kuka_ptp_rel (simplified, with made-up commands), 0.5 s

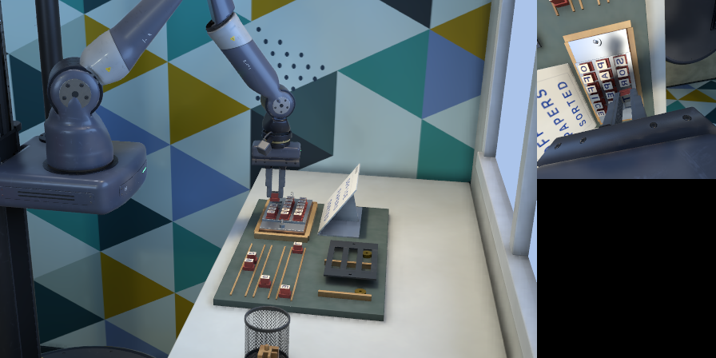R joints -22 53 91 0 36 106, 473 168 88, -1 0 -100, -99 -11 1, 16. Torso joints 531. Base. Camera 736 -1554 785, -15 92 -36, 99 17 2

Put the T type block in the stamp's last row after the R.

PTP_REL {A1 -0.23, A2 1.69, A3 -0.22, A4 0.33, A5 -1.70, A6 4.10}
GRIP(11.4)
